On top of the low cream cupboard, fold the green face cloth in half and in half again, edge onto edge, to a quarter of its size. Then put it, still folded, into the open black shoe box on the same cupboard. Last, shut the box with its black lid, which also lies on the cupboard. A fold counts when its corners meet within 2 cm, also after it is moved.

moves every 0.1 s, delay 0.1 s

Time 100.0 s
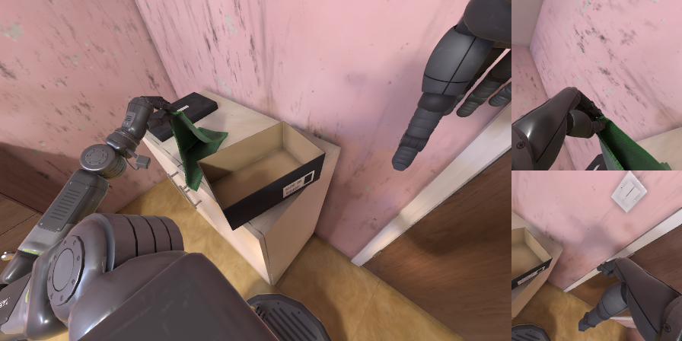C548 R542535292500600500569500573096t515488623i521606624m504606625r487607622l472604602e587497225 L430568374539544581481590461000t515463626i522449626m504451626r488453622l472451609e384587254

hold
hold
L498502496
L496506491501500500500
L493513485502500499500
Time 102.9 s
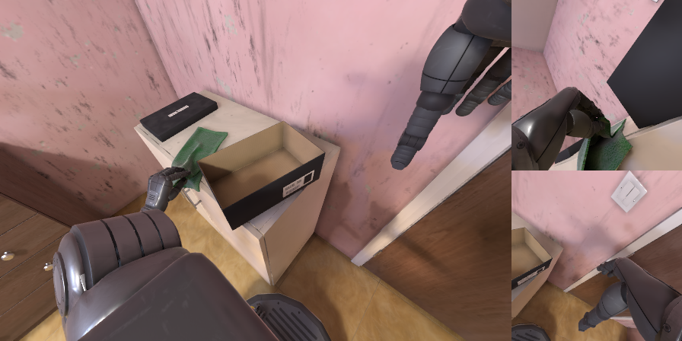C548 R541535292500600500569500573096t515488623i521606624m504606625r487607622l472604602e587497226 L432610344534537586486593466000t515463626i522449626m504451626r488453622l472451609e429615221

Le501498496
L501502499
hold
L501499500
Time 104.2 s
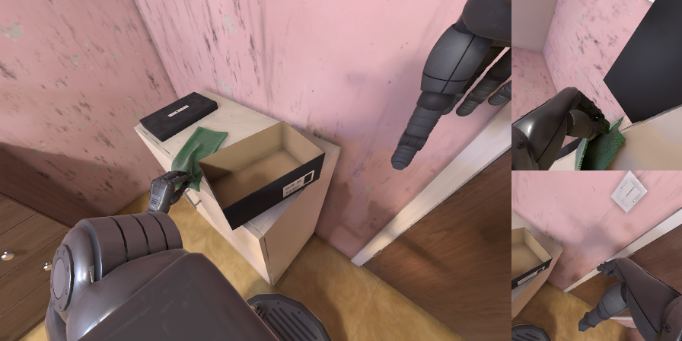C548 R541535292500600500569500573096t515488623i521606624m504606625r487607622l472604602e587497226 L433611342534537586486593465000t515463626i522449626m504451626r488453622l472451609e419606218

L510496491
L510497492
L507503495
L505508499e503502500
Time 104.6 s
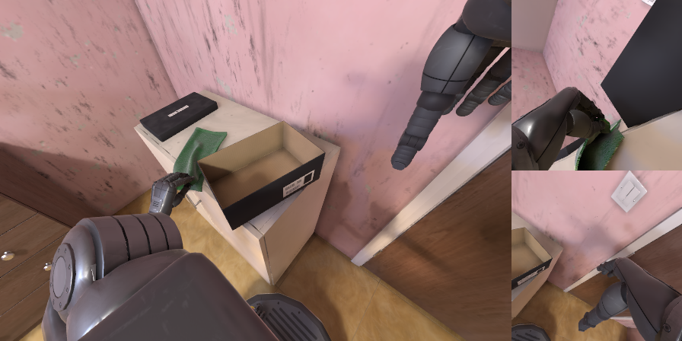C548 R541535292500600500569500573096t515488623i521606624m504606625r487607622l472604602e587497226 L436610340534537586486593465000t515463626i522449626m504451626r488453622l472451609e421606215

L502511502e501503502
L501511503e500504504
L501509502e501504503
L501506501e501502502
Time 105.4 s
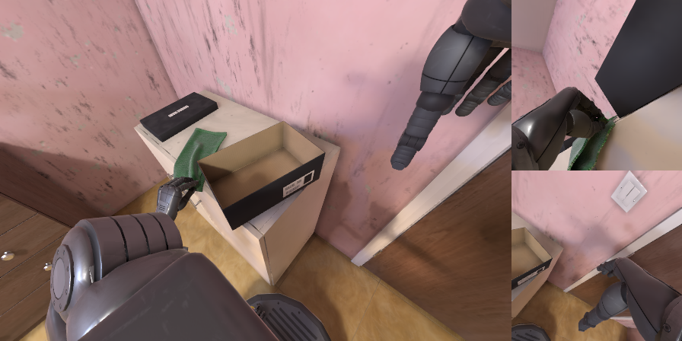C548 R541535292500600500569500573096t515488623i521606624m504606625r487607622l472604602e587497226 L437616340534537586486593465000t515463626i522449626m504451626r488453622l472451609e422607217

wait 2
L503498500499502501500
L506497500498504501500
L507496500497505501500t501487496i499506498m500503498r500498500l500498501
L506496499498504501500t500491497i499503498m500500498r500497500l500496500
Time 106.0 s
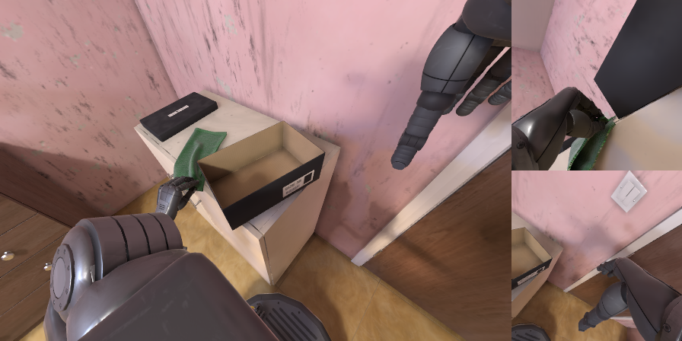C548 R541535292500600500569500573096t515488623i521606624m504606625r487607622l472604602e587497226 L438615340537539584484592464000t515463626i522449626m504451626r488453622l472451609e418606217

L505495499t500500499i499494500m500492499r500494499l500492500
L505495498499501500500t500497499i499498500m500497499r500496500l500494500
L505495496498502500500t500502499i499494499m501493499r500492500l500494500
L505495493498504501500t500501499i500497499m500498500r500495500
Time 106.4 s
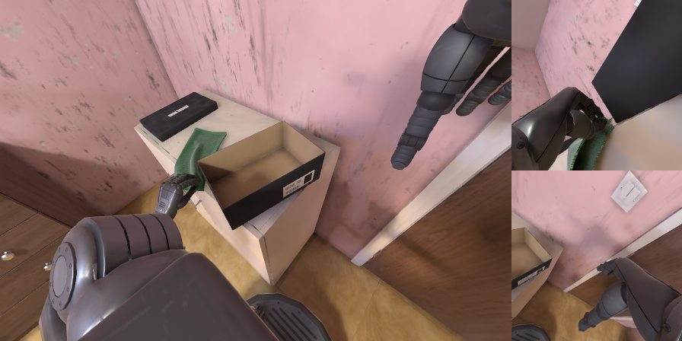C548 R541535292500600500569500573096t515488623i521606624m504606625r487607622l472604602e587497226 L439614340539541582483591463001t515462625i521445626m504446625r488448621l472444609e416604217

L504495489498504502500t500507499i500491498m500493500r500491500l500493500e491486494
L503495485498503501500t500503500i500498500m500498500r500497500l500497500e493483490
L498491483496502502500t500507500i500494500m500493500r500493500l500492500e493478487
L493486484494502503500t500504500i500498501m500496500r500496500l501496500e489472486
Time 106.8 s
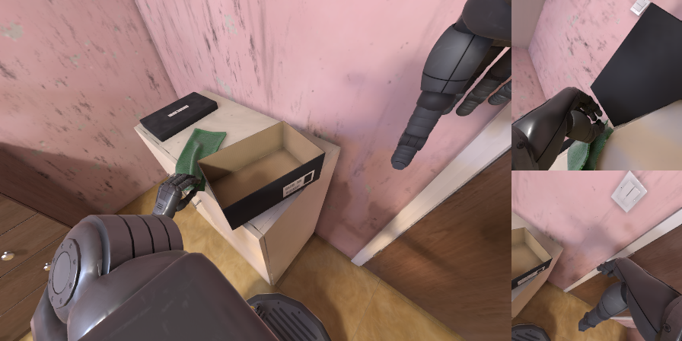C548 R541535292500600500569500573096t515488623i521606624m504606625r487607622l472604602e587497226 L441612335543544579479590461012t515466624i521439625m504440625r488440621l472438609e413597213

L489482488492501505500t500508500i500492500m500491500r500491500l500491500
L488482493492501505500t500512500i500488500m500488500r500489500l500488500
L492488497494501503500i500490500r500490500
hold
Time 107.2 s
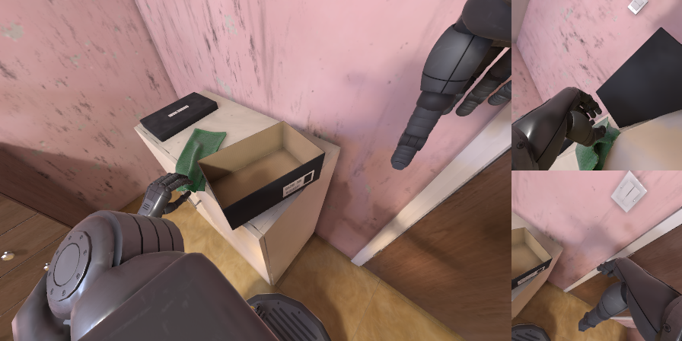C548 R541535292500600500569500573096t515488623i521606624m504606625r487607622l472604602e587497226 L436606330541555573473584452032t514476624i521429625m504429625r488429621l472427609e406584210

hold
hold
hold
L498504501502499500500
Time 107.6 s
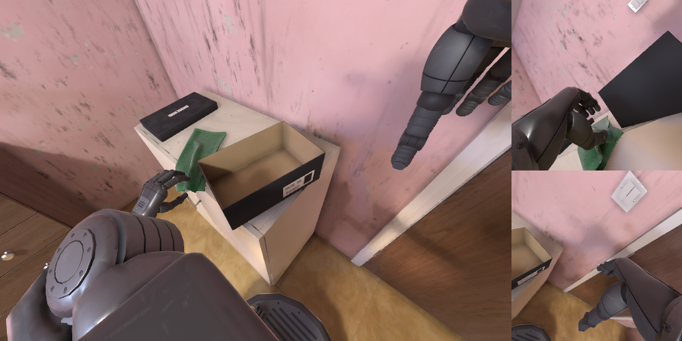C548 R541535292500600500569500573096t515488623i521606624m504606625r487607622l472604602e587497226 L436606330541556572473583452040t514481624i521426625m504425625r488425621l472423609e406584210

L496511502503499499500
L494519505505498497500
L494522507506498497500
L496518511505498498500
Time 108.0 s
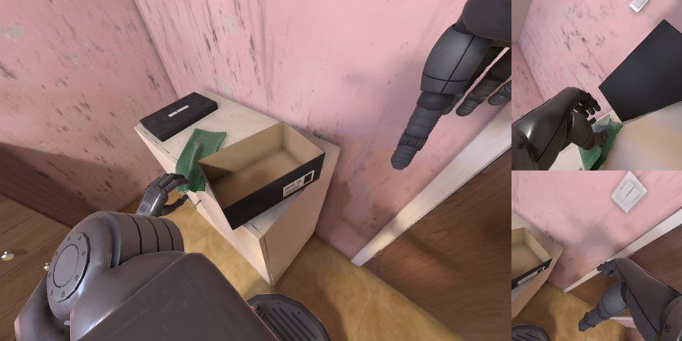C548 R541535292500600500569500573096t515488623i521606624m504606625r487607622l472604602e587497226 L433612332541549577477587456040t514481624i521426625m504425625r488425621l472423609e411593212

L500511515503499499500r500501500l500501500e499516514
L503504517t501495500i500502500m500501500
L504501516t501498500i500501500m500502500r500502500l500502500
L504499513t501497500m500501500r500501500
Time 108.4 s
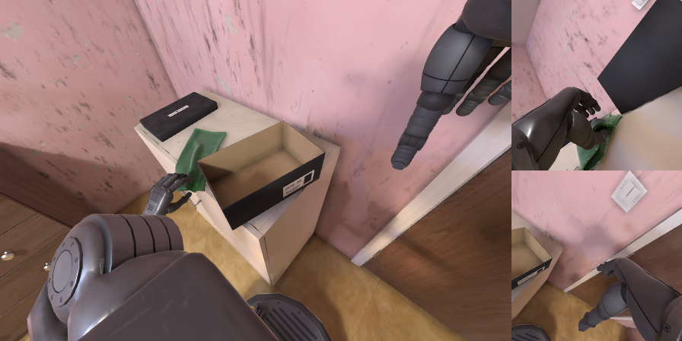C548 R541535292500600500569500573096t515488623i521606624m504606625r487607622l472604602e587497226 L433615338541547578478588459036t515478624i521427625m504426625r488426621l472424609e410599217

L504498510t500494499i500503500m500502500
Lt500499500i500500501m500501500e502505503
Lt500496500i500502500m500502500
L501499500t500504501i500499500m500500501
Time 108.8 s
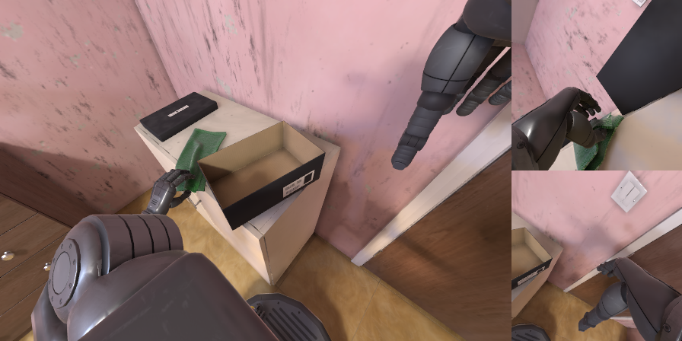C548 R541535292500600500569500573096t515488623i521606624m504606625r487607622l472604602e587497226 L434615341541547578478588459032t515475624i521428626m504428625r488427621l472425609e410601219

Lm500499500
Lm500499500
hold
Lt500497500i500503500m500503500r500503500l500503500
L501500499i500502500m500501500r500504500l500504500
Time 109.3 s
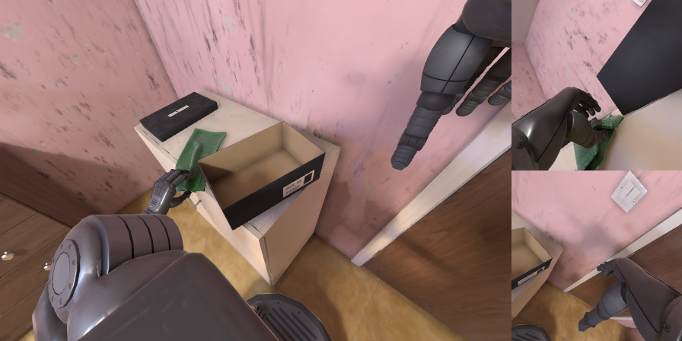C548 R541535292500600500569500573096t515488623i521606624m504606625r487607622l472604602e587497226 L434615341541547578478588459035t515478624i521428625m504428625r488427621l472426609e410601219

L501501499t500492498i500504499m500502499r500506500l501506500
L500502499t500496500i500504500m500504500r500503500
L500502500t500497500i500504500m500505500r500505500l500505500
L500502499t500499501r500505500l500505500
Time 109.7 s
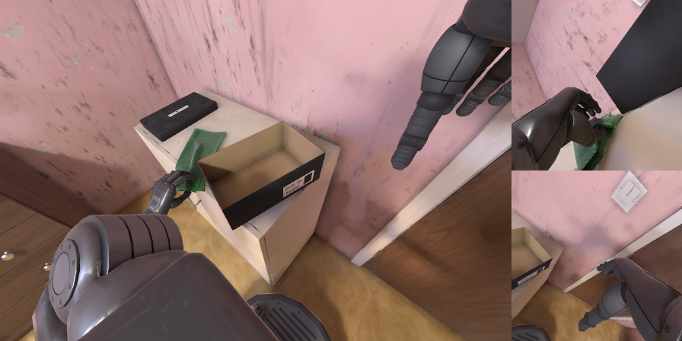C548 R541535292500600500569500573096t515488623i521606624m504606625r487607622l472604602e587497226 L433616340541547578478588459025t515472624i521433625m504432625r488433621l473432609e411601219

L501501499t500495500i500504500m500506500l500505500
L501501499t500496500i500504500r500505500l500505500
L501501499t500496500i500504500m500505500r500505500l500505500
L501502499t500497500i500504500m500505500r500505500l500505500
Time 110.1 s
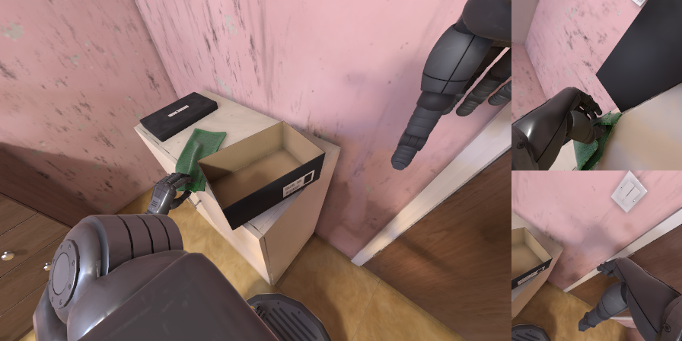C548 R541535292500600500569500573096t515488623i521606624m504606625r487607622l472604602e587497226 L433617340541547578478588459016t515468624i521437625m504438625r488439622l472438609e411601219

L501502499t500496500i500504500m500505500r500505500l500505500
Lt500496500i500504500m500505500r500505500l500505500
Lt500496500i500505500m500505500r500505500l500505500
Lt500496500i500505500m500505500r500505500l500505500
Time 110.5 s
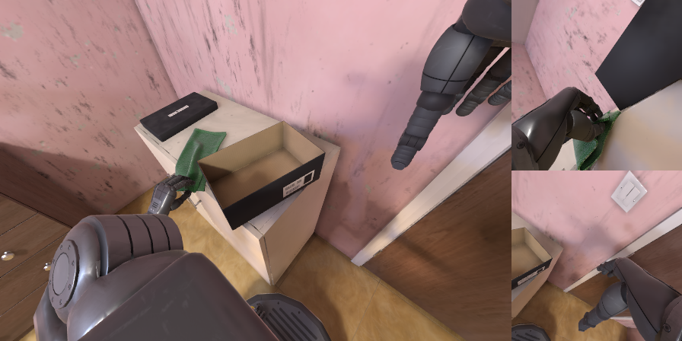C548 R541535292500600500569500573096t515488623i521606624m504606625r487607622l472604602e587497226 L433618340541547578478588459006t516464624i521442625m504444625r488445622l472444609e412602219

Lt499496500i500505500m500505500r500505500l500505500
Lt499496500i500505500m500505500r500505500l500505500
Lt500495500i500506500m500506500r500505500
Lt500493500i500507499m500506500
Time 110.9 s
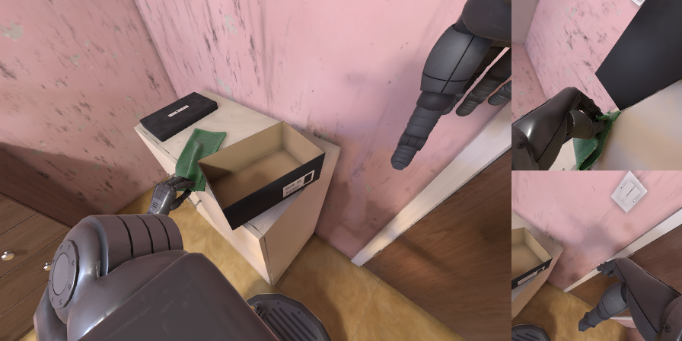C548 R541535292500600500569500573096t515488623i521606624m504606625r487607622l472604602e587497226 L433618340541547578478588459000t515463625i521446626m504448626r488451622l472450609e412602219

L501497500m500503499
L502491501t500490497i499506498m500504498
L503482502t500485495i499510497m501506497
L504473503t501482494i499511496e496495499
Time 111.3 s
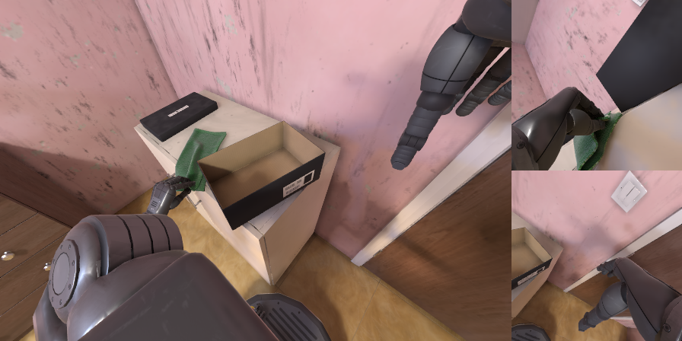C548 R541535292500600500569500573096t515488623i521606624m504606625r487607622l472604602e587497226 L434615340541547578478588459000t515462626i521447626m503450626r488453622l472451609e411601219

L504468504m501506497e496496500
L506466509500498500500e496500505
L507467514500497500500e494502508
L509467519500496500500e491504515
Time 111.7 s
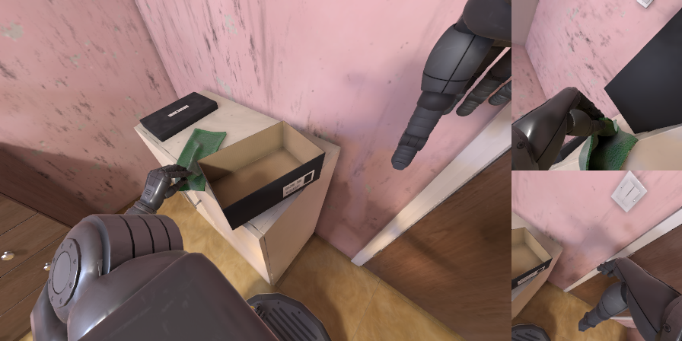C548 R541535292500600500569500573096t515488623i521606624m504606625r487607622l472604602e587497226 L435602344539547579479588458000t516463626i522448626m504451626r488453622l472451609e408600220

L509468521500496500500e485501519
L509468522501496500500e479497523
L509468522501496500500e473490525
L509474520500496500500
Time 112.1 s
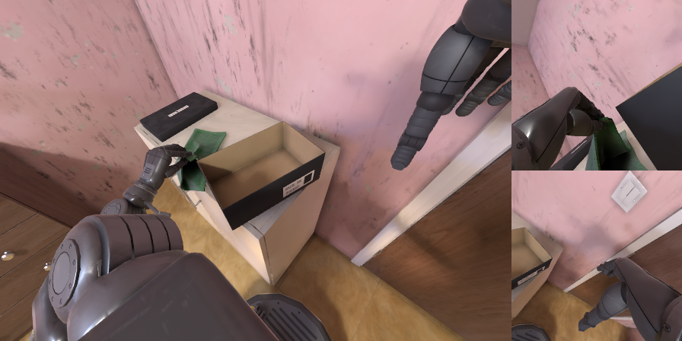C548 R541535292500600500569500573096t515488623i521606624m504606625r487607622l472604602e587497226 L438589352535547581481588457000t516463626i522448626m504451626r488453622l472451609e400598229

L508483517500496500500
L505500512
L504514507
L503520504
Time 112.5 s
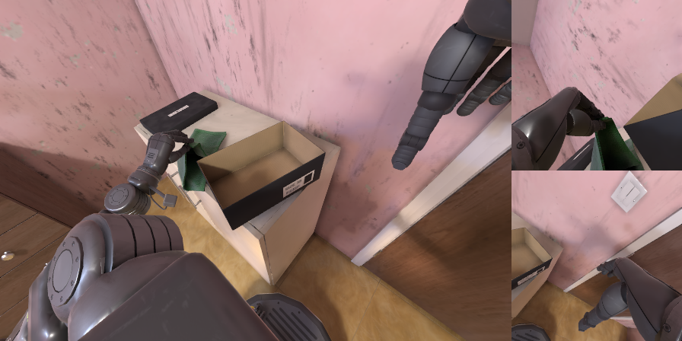C548 R541535292500600500569500573096t515488623i521606624m504606625r487607622l472604602e587497226 L440588358532547582483588456000t516463626i522448626m504451626r488453622l472451609e396597235

L503516502
L502509501
hold
hold
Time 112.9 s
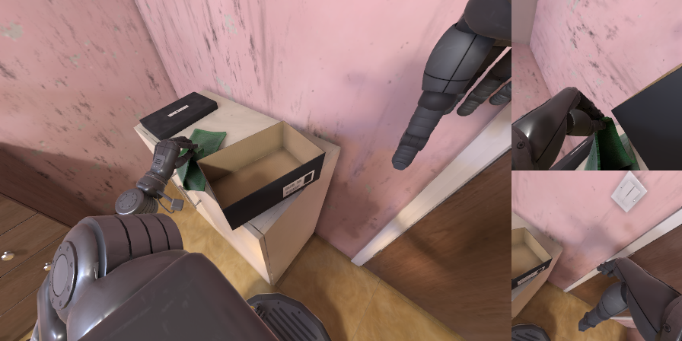C548 R541535292500600500569500573096t515488623i521606624m504606625r487607622l472604602e587497226 L440593358532547582483588456000t516463626i522448626m504451626r488453622l472451609e400601235

L501499500
hold
L500503500
L497509500
L495516498
L496519494
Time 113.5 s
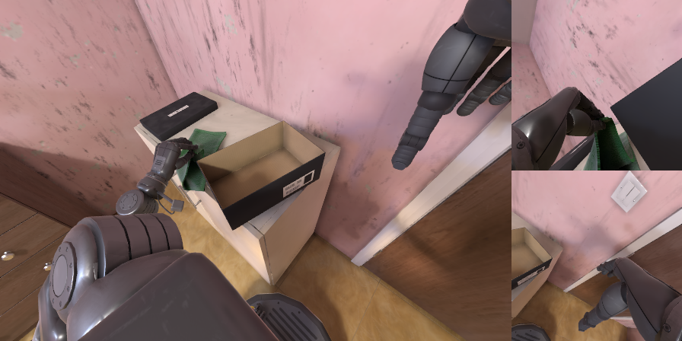C548 R541535292500600500569500573096t515488623i521606624m504606625r487607622l472604602e587497226 L439595358532547582483588456000t516463626i522448626m504451626r488453622l472451609e403605234

L500521489
L503521485
L506521483e527509481
L506520482e524504481
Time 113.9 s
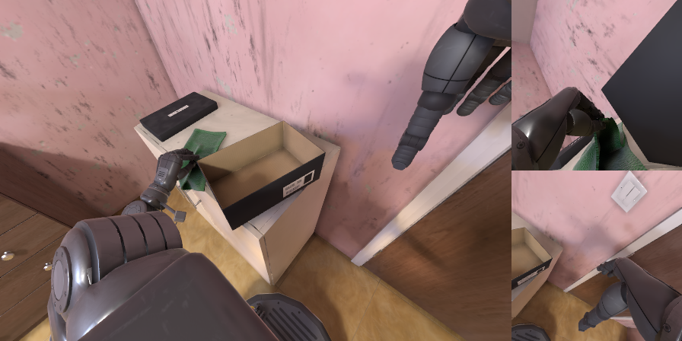C548 R541535292500600500569500573096t515488623i521606624m504606625r487607622l472604602e587497226 L439604354532547582483588456000t516463626i522448626m504451626r488453622l472451609e415611227

L505520482e520501482
L505518482e517499483
L503515482e513496483
L502510483e508492484
